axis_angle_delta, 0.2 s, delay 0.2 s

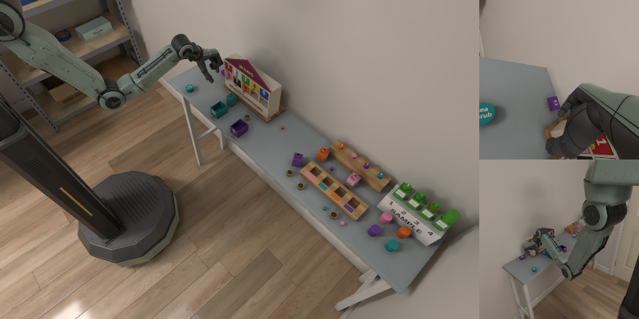R 684 -129 91, 16 -30 -94, 89 45 1, 32, tips 20 21 149, 20 91 150, 8 53 89, -13 48 80. Base. Camera 31 -1012 1008, 37 41 -83, 72 -69 -2

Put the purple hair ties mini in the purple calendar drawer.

position: 4.4 2.4 -0.5; rotation: 0.45 0.15 -0.88 18.1; gripper: 3.2; index: 0.0 0.0 0.1; middle: 0.0 0.0 0.0; ring: 0.0 0.0 0.0
